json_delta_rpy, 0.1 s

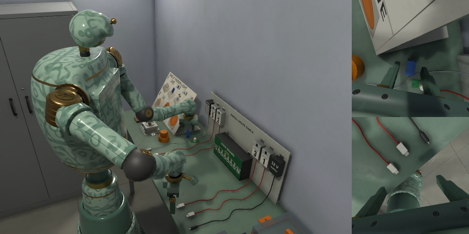R 382 -154 897, 0 0 -100, 0 -100 0, 110. L 413 463 852, -1 25 -97, 100 4 0, 46. Base. Camera 450 -973 1780, -7 86 -50, 100 9 1

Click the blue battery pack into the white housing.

{"left": {"position": {"x": -0.1, "y": 0.0, "z": -0.4}}}
